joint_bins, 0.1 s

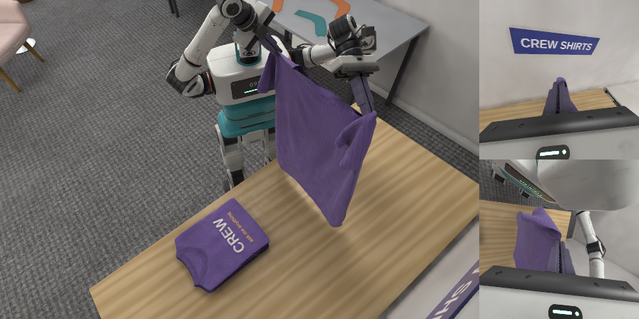R joints 134 10 -56 60 -44 107 -113, 281 43 1472, -12 56 -82, -32 76 57, 2. L joints 130 30 -80 74 -107 81 63, 635 178 1471, 89 -4 -45, 12 -94 32, 3. Torso joints 399. Base. Camera 1099 -256 2097, -57 9 -82, 27 96 -8

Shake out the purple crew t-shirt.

128 127 128 128 128 128 127 0 128 129 128 129 128 129 128 2 128 128 128 127
